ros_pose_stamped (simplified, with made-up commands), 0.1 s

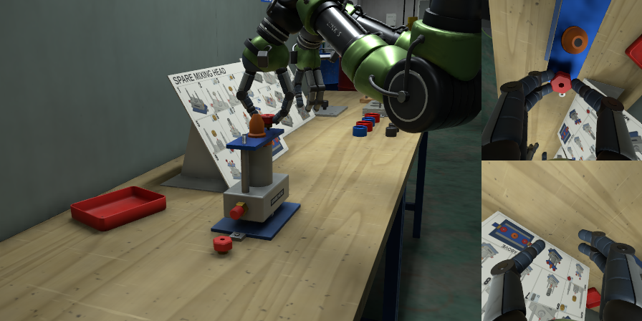R 601 -168 174, -1 0 -100, -87 49 1, 51, tips 0 -35 145, 12 33 147, -12 33 147. L 502 117 196, -1 -1 -100, 87 49 -2, 24, tips 0 22 145, 12 -19 146, -12 -19 147. Base. Camera -89 862 365, 64 -72 -26, -75 -66 -3
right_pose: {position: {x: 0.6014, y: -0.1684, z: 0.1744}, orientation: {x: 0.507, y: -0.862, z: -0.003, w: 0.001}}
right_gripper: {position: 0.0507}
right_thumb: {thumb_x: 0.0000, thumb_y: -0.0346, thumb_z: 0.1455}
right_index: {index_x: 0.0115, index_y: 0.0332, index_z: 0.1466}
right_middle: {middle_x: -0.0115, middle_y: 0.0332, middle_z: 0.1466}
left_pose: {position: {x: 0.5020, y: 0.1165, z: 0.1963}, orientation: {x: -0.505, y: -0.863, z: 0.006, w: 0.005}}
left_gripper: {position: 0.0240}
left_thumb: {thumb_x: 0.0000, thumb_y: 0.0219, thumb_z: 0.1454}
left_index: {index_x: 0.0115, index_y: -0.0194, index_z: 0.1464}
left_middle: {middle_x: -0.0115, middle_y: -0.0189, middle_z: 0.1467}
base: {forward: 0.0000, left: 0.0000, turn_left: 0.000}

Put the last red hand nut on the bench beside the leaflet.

right_pose: {position: {x: 0.6013, y: -0.1683, z: 0.1744}, orientation: {x: 0.507, y: -0.862, z: -0.003, w: 0.001}}
right_gripper: {position: 0.0508}
right_thumb: {thumb_x: 0.0000, thumb_y: -0.0349, thumb_z: 0.1455}
right_index: {index_x: 0.0115, index_y: 0.0336, index_z: 0.1470}
right_middle: {middle_x: -0.0115, middle_y: 0.0336, middle_z: 0.1470}
left_pose: {position: {x: 0.5077, y: 0.1183, z: 0.2226}, orientation: {x: -0.505, y: -0.863, z: 0.006, w: 0.004}}
left_gripper: {position: 0.0090}
left_thumb: {thumb_x: 0.0000, thumb_y: 0.0119, thumb_z: 0.1414}
left_index: {index_x: 0.0115, index_y: -0.0106, index_z: 0.1437}
left_middle: {middle_x: -0.0115, middle_y: -0.0091, middle_z: 0.1439}
base: {forward: 0.0000, left: 0.0001, turn_left: 0.000}
